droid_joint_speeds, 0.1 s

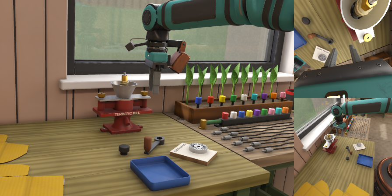R joints -13 14 83 0 84 110, 781 168 161, -1 -1 -100, 99 -12 0, 40. Camera -184 552 372, 91 -34 -23, -34 -94 7

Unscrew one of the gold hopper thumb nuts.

[0.06, 0.32, -0.66, 0.07, 0.34, 1.20, 0.64]
